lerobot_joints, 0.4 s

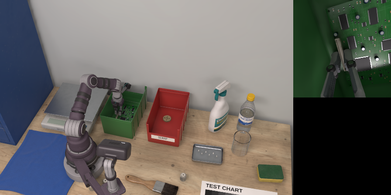R joints -48 57 -32 89 -37 26 -172, 255 183 25, 2 15 -99, 68 -73 -10, 7. Camera -170 -909 1275, 33 62 -71, 86 -50 -4
{"j1.pos": -47.6, "j2.pos": 57.4, "j3.pos": -31.5, "j4.pos": 88.9, "j5.pos": -37.5, "j6.pos": 26.1, "j7.pos": -171.6, "grip.pos": 7}

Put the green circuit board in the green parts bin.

{"j1.pos": -47.2, "j2.pos": 57.6, "j3.pos": -31.4, "j4.pos": 89.0, "j5.pos": -37.8, "j6.pos": 25.5, "j7.pos": -171.8, "grip.pos": 24}
